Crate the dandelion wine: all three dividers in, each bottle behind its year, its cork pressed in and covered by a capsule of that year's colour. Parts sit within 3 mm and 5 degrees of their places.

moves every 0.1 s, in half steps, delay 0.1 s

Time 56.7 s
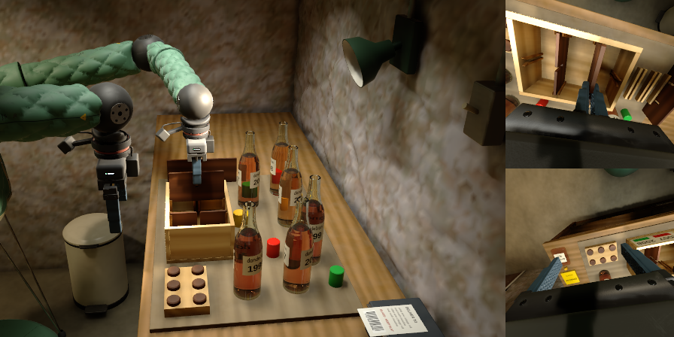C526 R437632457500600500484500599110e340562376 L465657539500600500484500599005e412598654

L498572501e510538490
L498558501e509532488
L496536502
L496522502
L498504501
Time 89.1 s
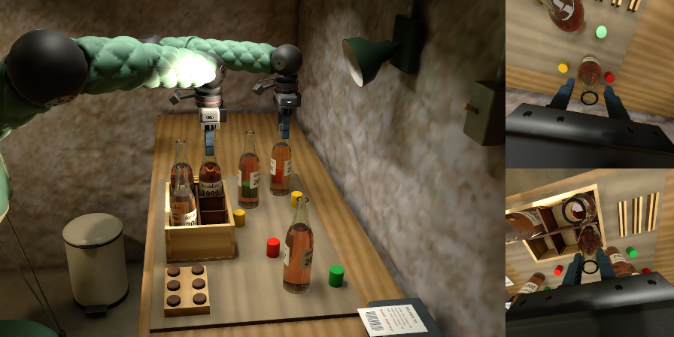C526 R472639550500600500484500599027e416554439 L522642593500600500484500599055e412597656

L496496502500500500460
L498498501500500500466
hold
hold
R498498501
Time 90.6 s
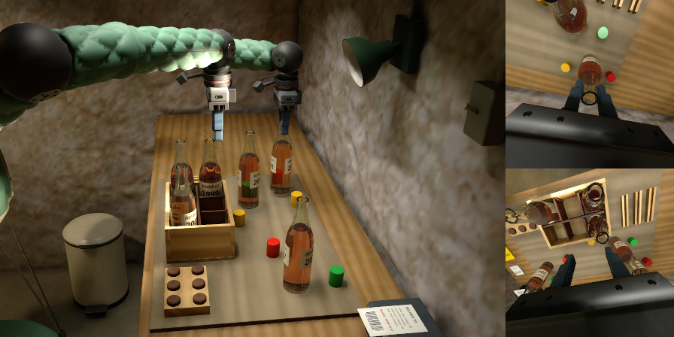C526 R479623541500600500484500599055e412551435 L523638591500600500484500599027e412596655

R567492411e508534477 L488438415
R567500413e511534483 L482438409
R568504413e514536483 L476442406
R568504413e516534487 L470444407
R568506413e518534490 L460448406
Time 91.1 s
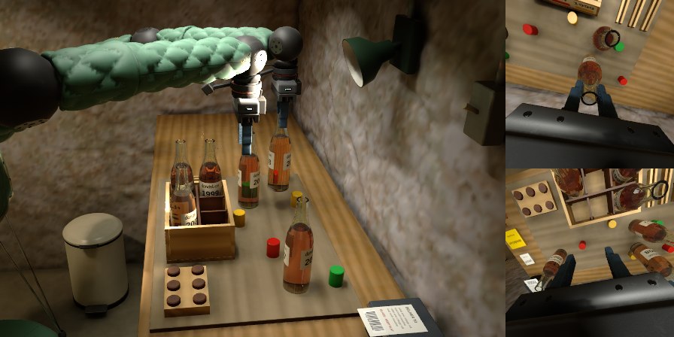C526 R500623515500600500484500599055e411560424 L518623566500600500484500599027e414587638

R568506413e519534497 L451452406
R567504413e521534500 L444456410
R568506413e523534504 L436458412
R566506416e527532508 L432464414
R562508421 L428470414
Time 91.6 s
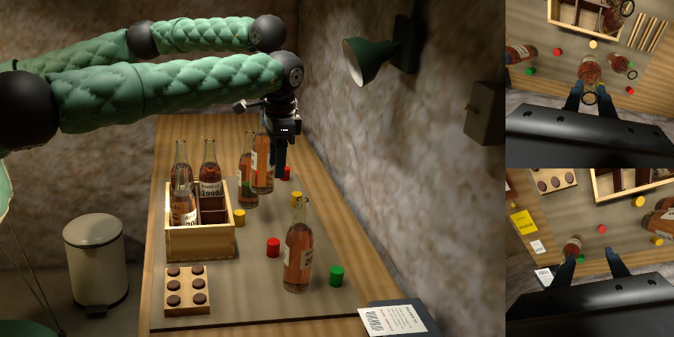C526 R516625494500600500484500599055e411565421 L506614544500600500484500599027e414582631

R552508433 L427474417
R541508446 L424476419
R525508466 L426484422
R513510482 L428488426
R502506495 L438494436
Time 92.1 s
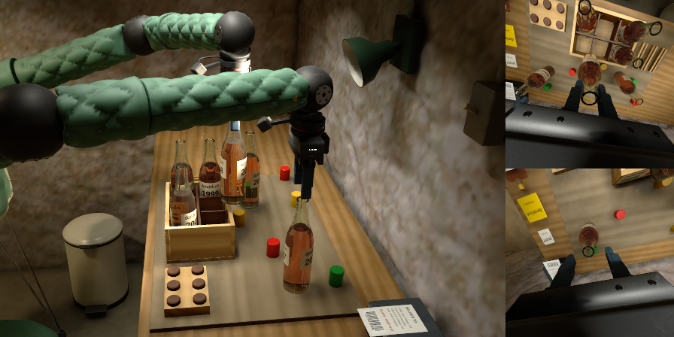C526 R528628480500600500484500599055e414569420 L487611522500600500484500599027e413577625

L452498449
L467504468
L481506485
L491502496
hold
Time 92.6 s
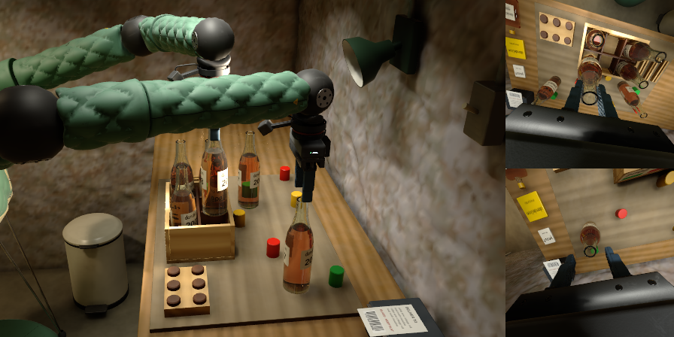C526 R528629479500600500484500599055e414570420 L478613512500600500484500599027e413577620

hold
R498512501 L497498504
R496530502 L497506504
R496546502 L499518503
R496548502 L499526503
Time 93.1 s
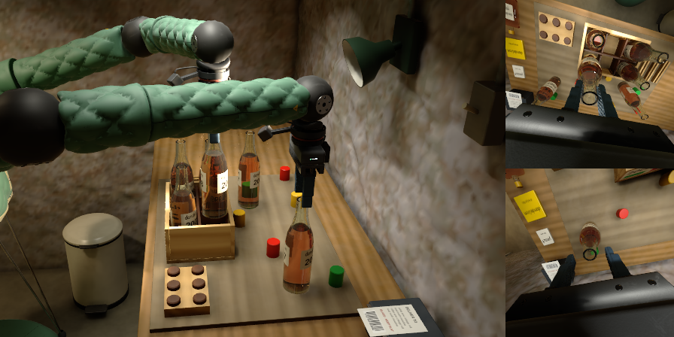C526 R528634479500600500484500599055e415571420 L478614512500600500484500599027e413577620

R498538501 L497542504e511530492
R496522502 L496558502e512538493
R496504502 L496566500e514544492
L495568503e516546491
L495558503
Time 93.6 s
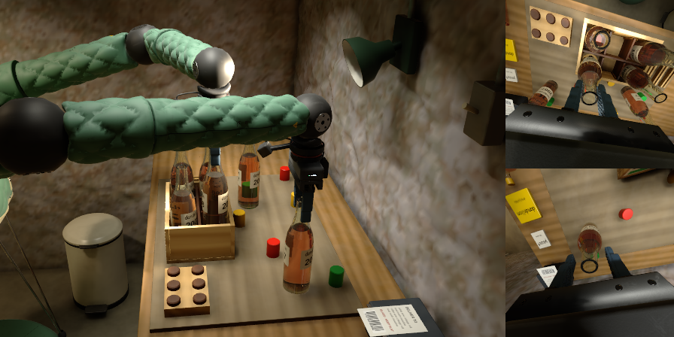C526 R528641480500600500484500599055e415574419 L479632512501600500484501599027e416585623

R496496502 L496544502
L498524501
L496512502
hold
hold
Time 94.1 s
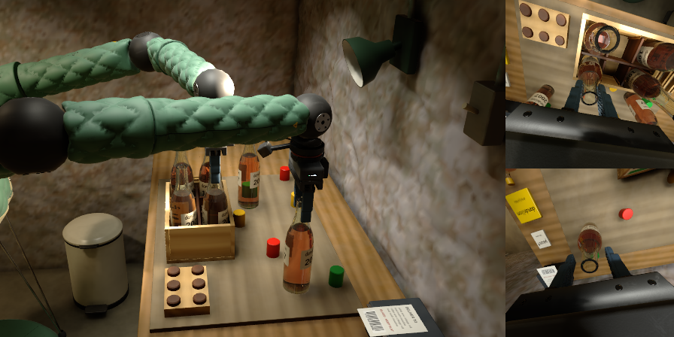C526 R528641480500600500484500599055e415574419 L479639512501600500484500599027e417589624

hold
hold
L496494502500500500500
hold
hold
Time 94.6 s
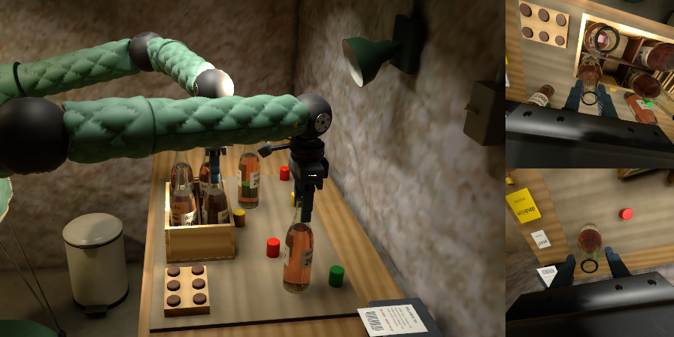C526 R528641480500600500484500599055e415574419 L479639512501600500484501599027e417589624

hold
L496492502
hold
hold
hold
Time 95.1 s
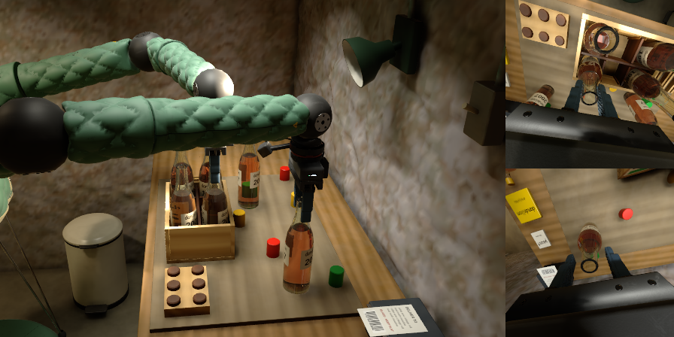C526 R528641480500600500484500599055e415574419 L479639512501600500484500599027e417589624

R496496502500500500460 L496496502500500500528
R496496502500500500460
R496496502500500500460
R498496501500500500468
hold
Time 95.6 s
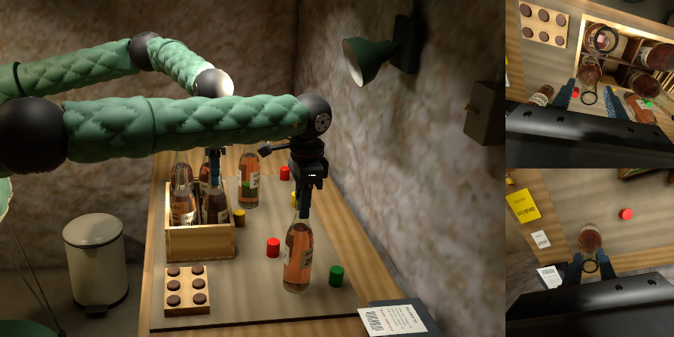C526 R528641480500600500484500599028e415574419 L478639512501600500484500599055e417589624

hold
R496496502 L498494501
L498478501
L496460502
L499442507
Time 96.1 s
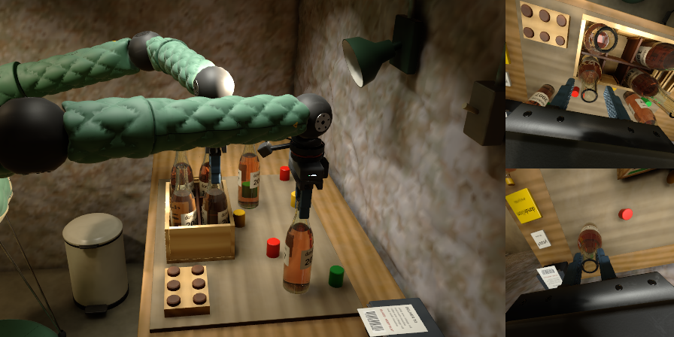C526 R528641480500600500484500599028e415574419 L479637512500600500484500599055e417588624

R496492502 L502434517
R495478507 L510438540
R489460517 L517450564
R478442539 L526466589
R466430559 L528478601500502500500
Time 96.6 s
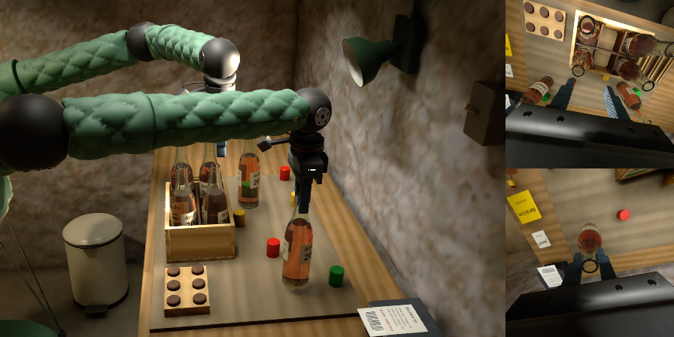C526 R527637482500600500484500599028e415572420 L482623521500600500484500599055e414582628

R457428576 L530492609
R455430584 L532500608
R449436587 L533506610e494518551
R448438585 L532510605
R446440584e511478537 L531512602
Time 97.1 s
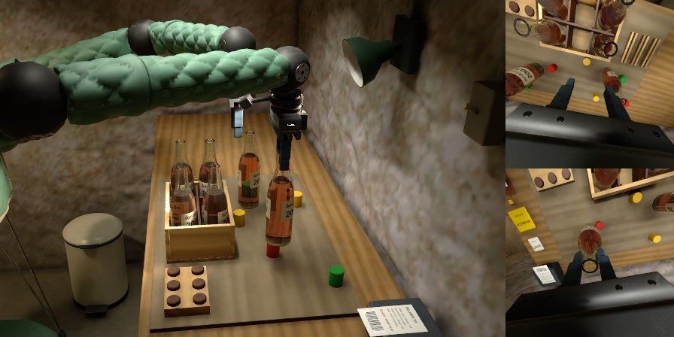C526 R516622501500600500484500599028e413563425 L491623549500600500485500599055e411584646

R443436584 L529514598
R440438583 L525514587
R434438579 L519516567
R427438574 L511518544
R421440564 L504516523
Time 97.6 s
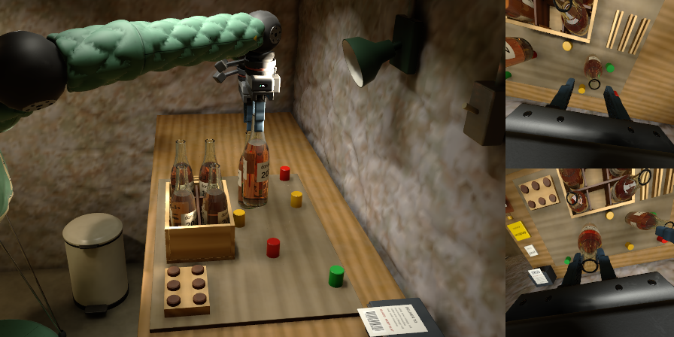C526 R501608522500600500484500599028e411553431 L498627570500600499485501599055e408587659

R413446550e491478512 L499508507
R408458532e485486497
R398478514e478492480
R397496499e476498468
R398518492e479506461 L496496502
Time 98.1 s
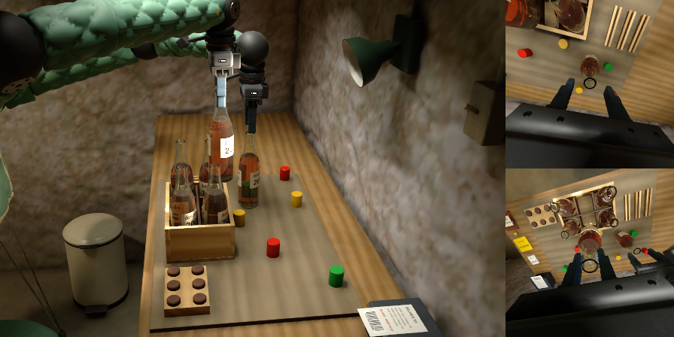C526 R478599531500600500484500599028e404546430 L498629572500600500485500599055e408589661

R405532488e483514461
R424540489
R440540490
R463530495
R477522496
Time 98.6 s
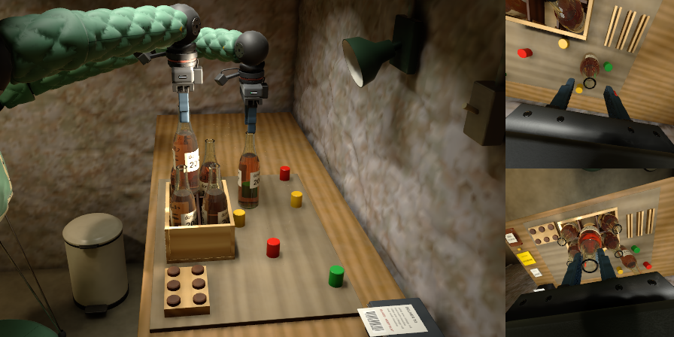C526 R458609529500600500484500599028e397548419 L498629572500600500485500599055e408589661

R489508501
hold
hold
hold
R497500499 L498514501
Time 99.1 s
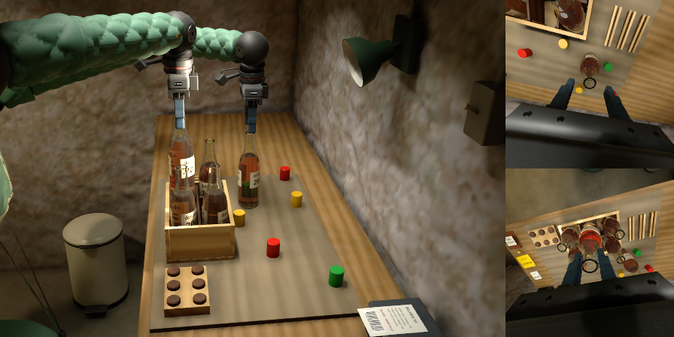C526 R457612529500600500484500599028e396549417 L498629572500600500485500599055e408589661

R496506500 L498532501
R496516502 L499548503
R496526502 L497550504
R496544502e525524504 L496538502
R496560500e530530504 L496522500
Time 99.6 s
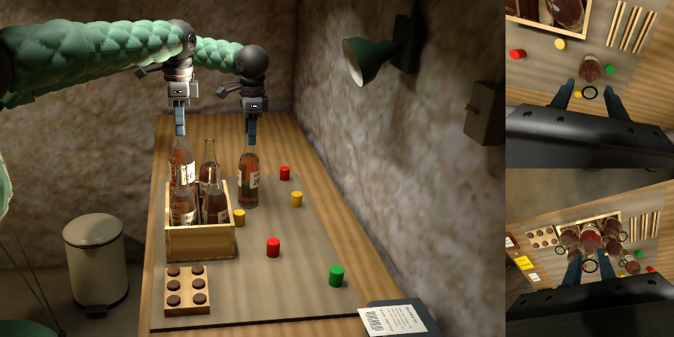C526 R457618528500600500484500599028e397550417 L499640572500600500485500599055e408594662

R497568499e531530506
R496566500e530528509 L496500502
R496556502
R496540502
R496526502
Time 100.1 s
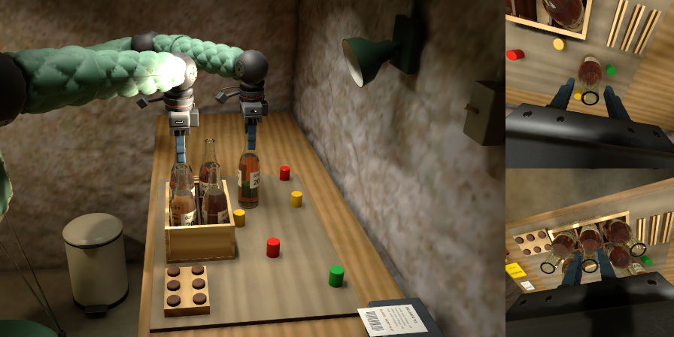C526 R457635528500600500484500599028e402556416 L498642572500600500485500599055e409595662

R496512502
R496500502
hold
hold
hold
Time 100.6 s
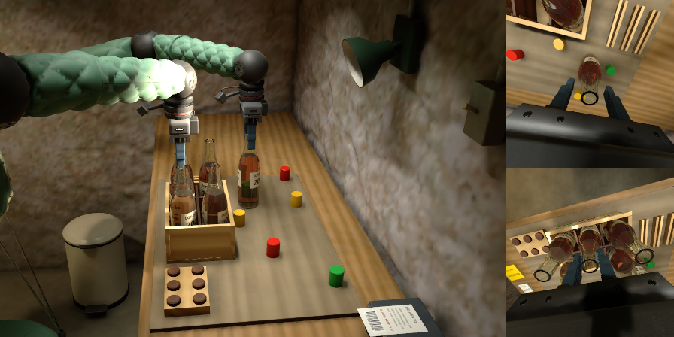C526 R456639528500600500484500599028e403557416 L498642572500600500485500599055e409595662

hold
hold
hold
L497496504
hold
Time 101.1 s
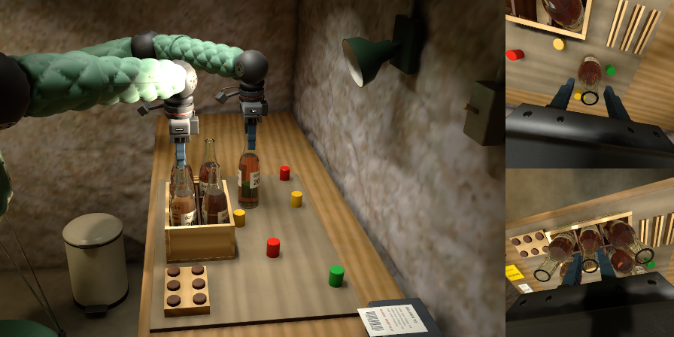C526 R457639528500600500484500599028e403557417 L498642572500600500485500599055e409595662

hold
hold
R496494502
hold
hold
hold
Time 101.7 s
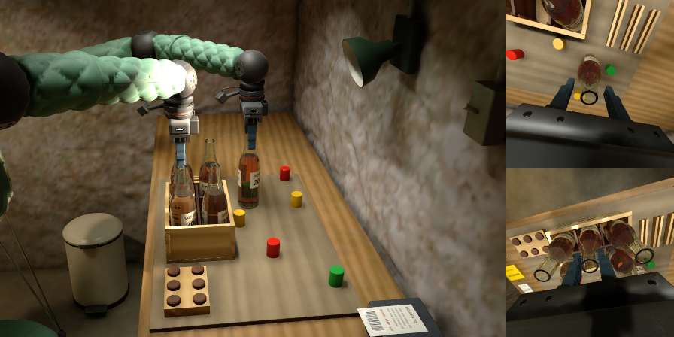C526 R457639528500600500484500599028e403557417 L499642572500600500485500599055e409595663

hold
hold
hold
hold
R496494502500500500513 L498498501500500500460
R496496502 L498498501500500500460
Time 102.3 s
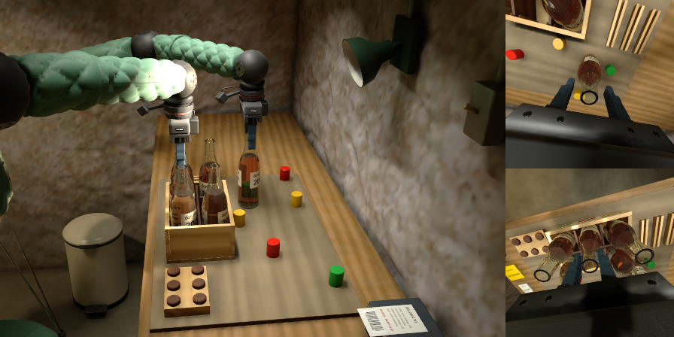C526 R457639528500600500484500599028e403557417 L499642572500600500485500599055e409595663

L496496502500500500460
L496496502500500500472
R498498501
R498488501
R498470501
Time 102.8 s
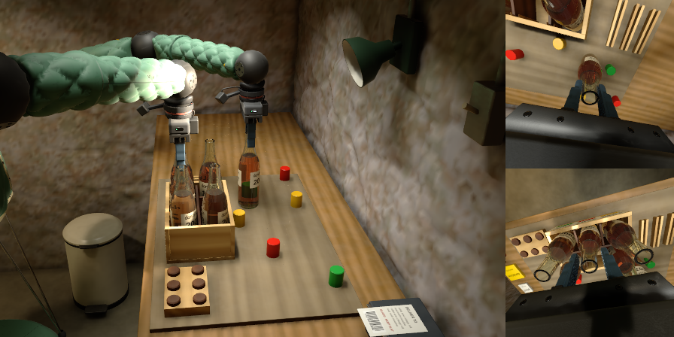C526 R456639528500600500484500599041e403557417 L499642572500600500485500599028e409595662

R499450498500498500500 L497486499
R499440494500492500500 L497470495
R503442480500484500500 L497446479
R509446458500480500500e491518475 L499428457
R517460431500478500500e488532461 L499414436
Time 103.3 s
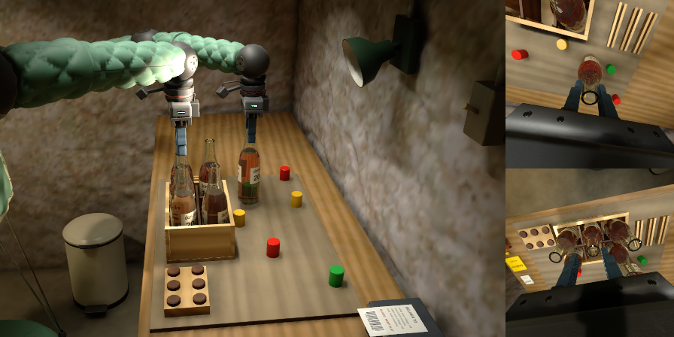C526 R458626526500600500477500597041e399554415 L499636570500600500485500599028e409593660

R526474410500476500500e484542450 L498410426
R530490404500476500500e484546450 L494416421
R530506404497476499500e484552450 L486420416
R525528411497478499500e488556454 L474432414
R522550420500478500500 L458442411
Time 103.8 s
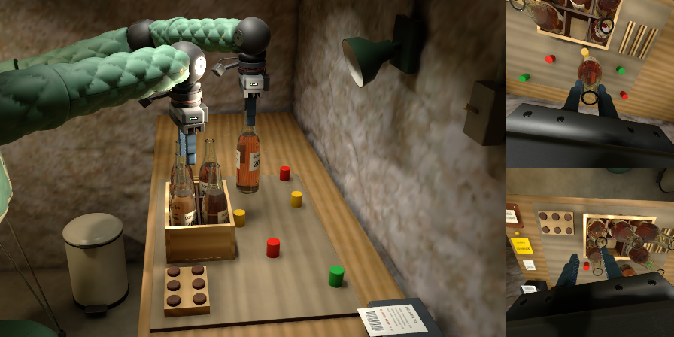C526 R465624502500600500457500590041e392564400 L498616549500600500485500599028e412583643

R518570433500476500500 L444458419
R514586447499476498500 L430472431
R510592465499478498500e511554483 L429486457
R508600473498478501500 L426498477
R505600479498478501500 L443506492
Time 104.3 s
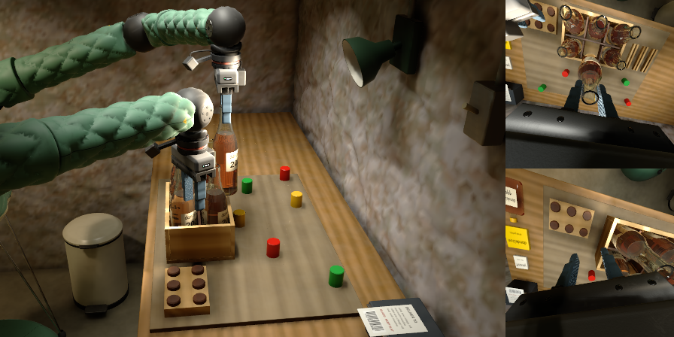C526 R470645487500600500439500580041e389579390 L482609532500600500485500599028e411577635

R502604483499476498500 L462512500
R500604488501476497500e520544498 L481510503
R501598493500476500500e523522508
R499588494500478500500e522502515
R498572496500480500500
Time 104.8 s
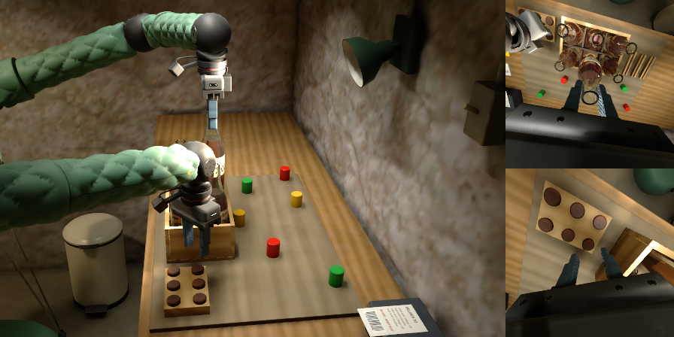C526 R471672483499600500424500565041e391588388 L476613531500600500485500599028e411578639

R497554499500486500500 L495492503
R496536502e520498516
R498520501
hold
hold
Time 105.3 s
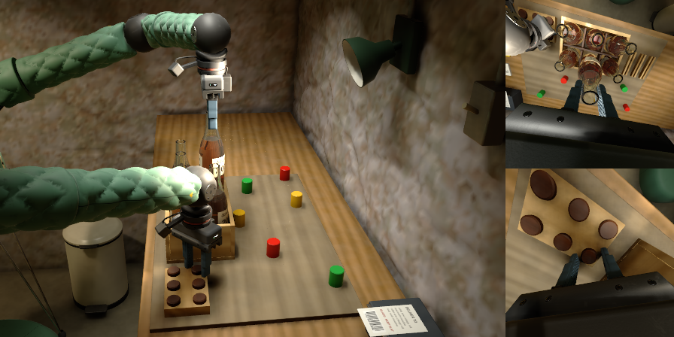C526 R471684483499600500419500559041e394587391 L476613531500600500485500599028e411578639

hold
L498500501
L499506503
L499516503
L498524501e509518491
